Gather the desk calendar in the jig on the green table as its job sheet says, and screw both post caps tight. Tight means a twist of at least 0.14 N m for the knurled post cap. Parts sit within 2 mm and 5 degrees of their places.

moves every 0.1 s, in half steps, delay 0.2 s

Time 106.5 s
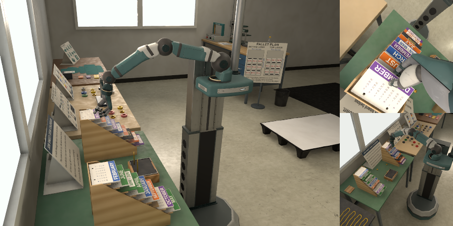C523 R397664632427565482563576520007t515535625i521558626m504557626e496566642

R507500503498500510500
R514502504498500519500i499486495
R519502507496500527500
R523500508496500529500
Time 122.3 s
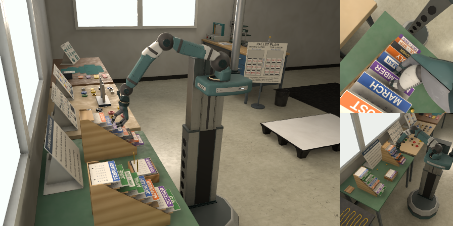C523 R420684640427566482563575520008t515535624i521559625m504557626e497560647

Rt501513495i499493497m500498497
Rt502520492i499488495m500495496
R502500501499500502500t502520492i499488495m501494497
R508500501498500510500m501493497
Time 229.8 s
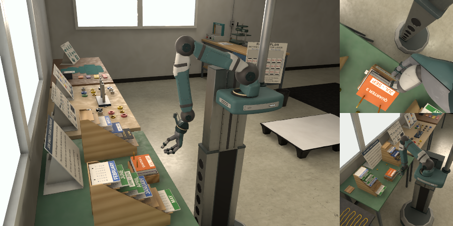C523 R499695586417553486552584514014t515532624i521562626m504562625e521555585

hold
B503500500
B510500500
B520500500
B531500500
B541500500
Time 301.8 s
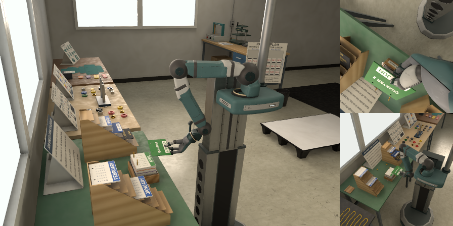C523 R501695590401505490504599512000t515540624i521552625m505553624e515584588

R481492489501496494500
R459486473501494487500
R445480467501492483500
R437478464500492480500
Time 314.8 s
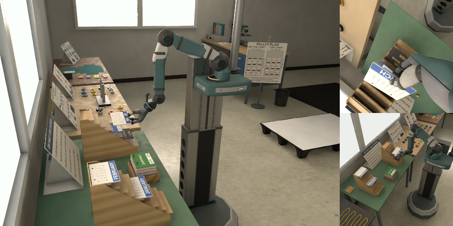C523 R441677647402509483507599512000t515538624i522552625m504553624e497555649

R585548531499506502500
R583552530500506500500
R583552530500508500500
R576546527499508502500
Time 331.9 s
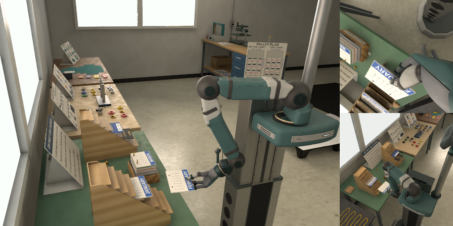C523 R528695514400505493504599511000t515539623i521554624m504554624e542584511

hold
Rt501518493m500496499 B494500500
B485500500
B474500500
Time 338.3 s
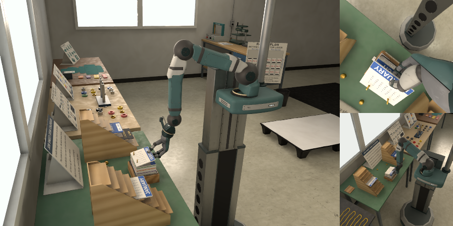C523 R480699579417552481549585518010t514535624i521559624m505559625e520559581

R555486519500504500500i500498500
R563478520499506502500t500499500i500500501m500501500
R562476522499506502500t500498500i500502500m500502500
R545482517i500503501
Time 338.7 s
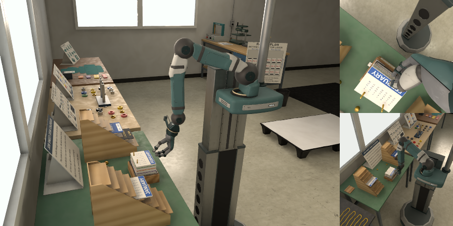C523 R489698582418554483552584517009t514535624i521559624m505559625e520557582

R527488509499502502500
R511494505t501499501
R504500502
hold
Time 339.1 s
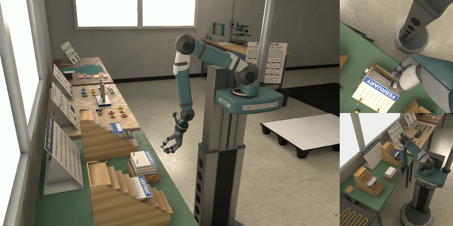C523 R499694585417553485551584515013t514533624i521561625m505561625e521553584

R500500500
hold
hold
B503500500
B510500500
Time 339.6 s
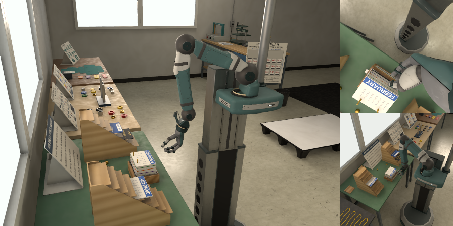C523 R499694585417553486551585515014t515532625i521561626m505561625e521553584

B521500500
B533500500
B543500500
B551500500
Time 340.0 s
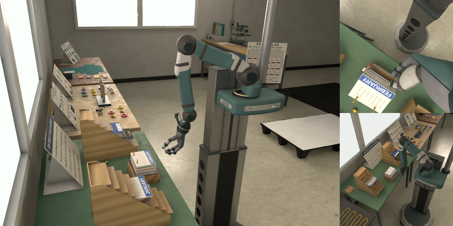C523 R501694580417553485551585515014t515532625i521561626m505561625e523553580

B558500500
B563500499
B565500499
B566500500
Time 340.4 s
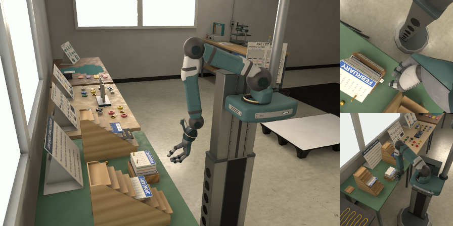C523 R508694561417553485551585515014t515532625i521561626m505561625e530553560

B564500500
B560500500
B555500500
B548500500
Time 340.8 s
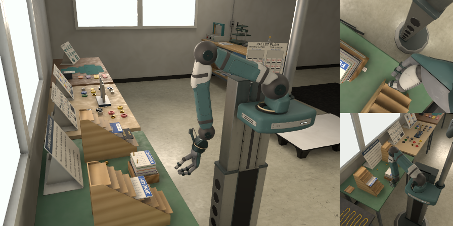C523 R518694531416553486551585515014t515532625i521561626m505561625e539553533

B538500500
B527500500
B517500500
hold
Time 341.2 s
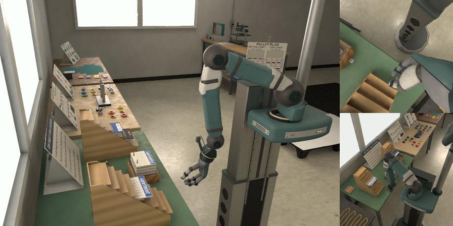C523 R525694512416553486551585515014t515532625i521561626m505561625e546553513

hold
hold
hold
hold
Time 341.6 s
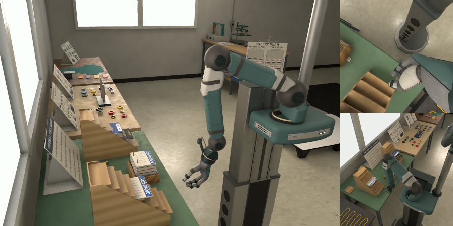C523 R525694510417553486551585515014t515532625i521561626m505561625e548553509

R471492492501498498500
R439484485500496496500
R416480477500496496500
R407478473501496494500
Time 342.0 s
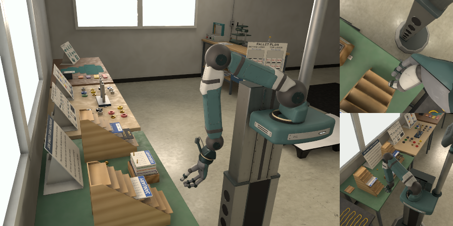C523 R521692509417554485552584515014t515532625i521561626m505561625e548553509

R404480474501496492500
R409486474501496492500
R420494474500496489500
R433500478501496487500
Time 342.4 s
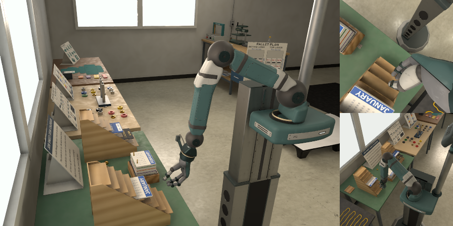C523 R501688504421558483556581517014t515532625i521561626m505561625e550549507

R452502484502498490500
R472502490501498492500
R487502495
R496500498
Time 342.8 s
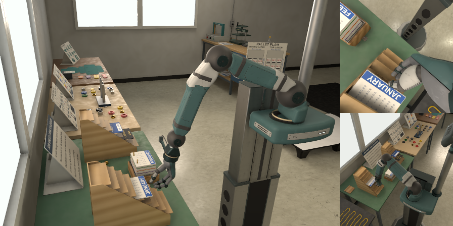C523 R489689499426565482562576520014t515532625i521561626m505561625e548553505

hold
hold
hold
R488506497
R476508494
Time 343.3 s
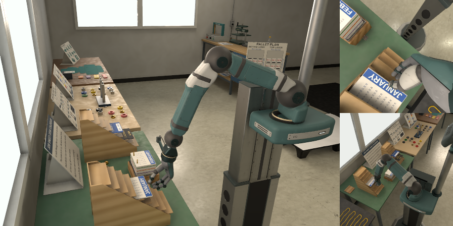C523 R488689499427566482563575520014t515532625i521561626m505561625e548554504

R475508493
R477504492
R479502493
R481498494
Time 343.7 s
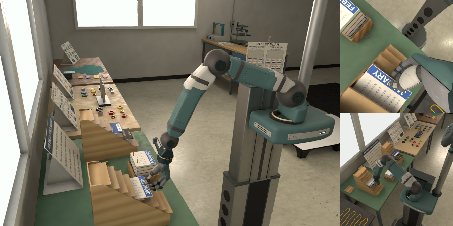C523 R483690498427566481563575520014t515532625i521561626m505561625e547557504

R489498495
hold
hold
Rt500506500i500494500m500496501
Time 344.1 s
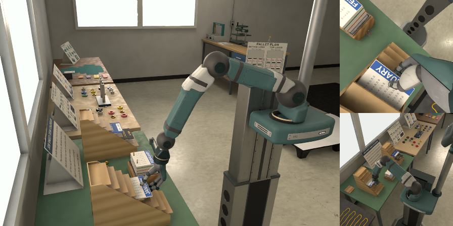C523 R480690497427566481563575520014t515532625i521561626m505561625e546558503

R500500500
Rt500506499i500493499m500495500
Rt500501499i500498499m500494499
Ri500499499m500494499
Rt500507498i500496498m500499499
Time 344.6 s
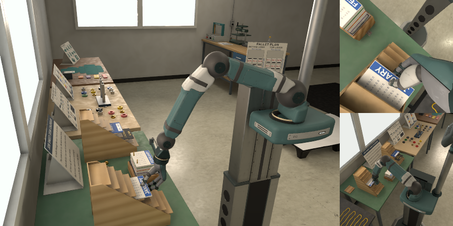C523 R480690497427565481562576520007t515535625i521557626m505557626e546558503

Rt501515495i499491497m500499498
Rt502523492i499487495m500496497
R502500501499500502500t502523492i499486495m500494497
R507502503498500510500t502521492i499486495
R514502504498500519500
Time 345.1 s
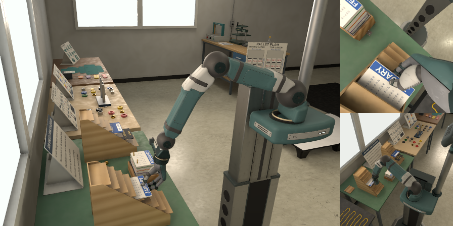C523 R480690497426565481562576520003t515537624i521556625m504556625e546558503

R519500506496500524500m500494497
R521500507497500527500
R522500509496500529500
R524502510496500531500
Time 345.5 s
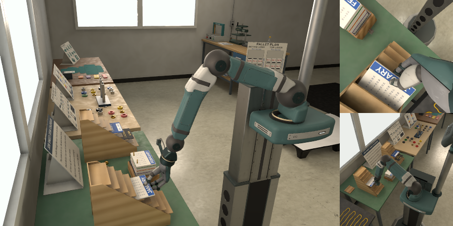C523 R482690497417553480550585518001t515538624i521554625m504555624e547557503

R527502509496500531500
R528502510496502529500
R538502514497502527500
R549502519498502525500
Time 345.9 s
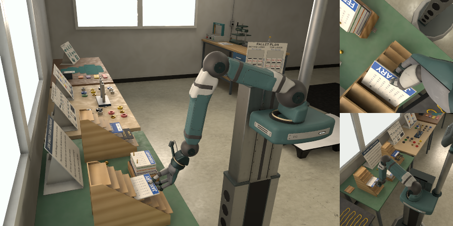C523 R487689499408532479529594515000t515539624i521554625m504554624e546559504

R561502524498504521500
R573502527497504518500
R583506529498504519500
R592512533499506517500
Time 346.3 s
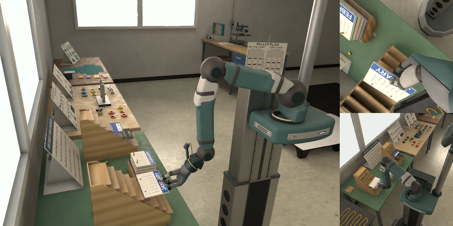C523 R499689504403516481513598513000t515539624i521553625m504554624e544564505

R596522535499508513500
R592528533499508508500
R576526526500506504500
R555520519500504500500
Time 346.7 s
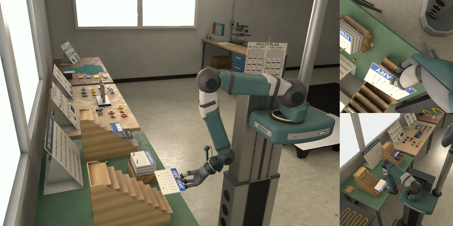C523 R519692511401505485504599512000t514539624i521553625m504554624e541575509

R528512510500504500500
hold
hold
hold
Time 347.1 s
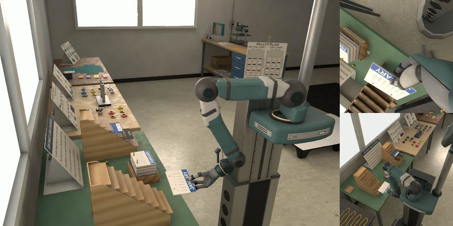C523 R529696514401505488503599511000t514539624i521553625m504554624e540585512

hold
B494500500
B483500500
R498500504500500500500 B471500500
B460500500
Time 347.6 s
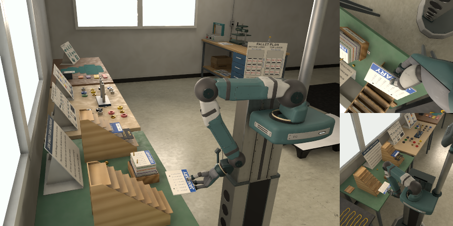C523 R528696514401504488503599511000t514539624i521553625m504554624e540586513

B451500501
B444500501
B439500501
B436500501
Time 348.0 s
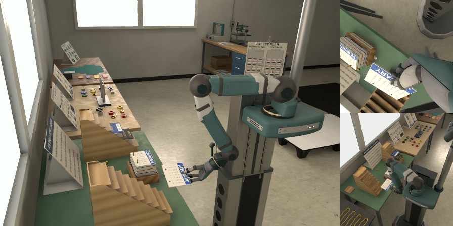C523 R523696530401505488503599512000t514539624i521553625m504554624e535586528

B436500501
B438500501
B442500501
B449500500
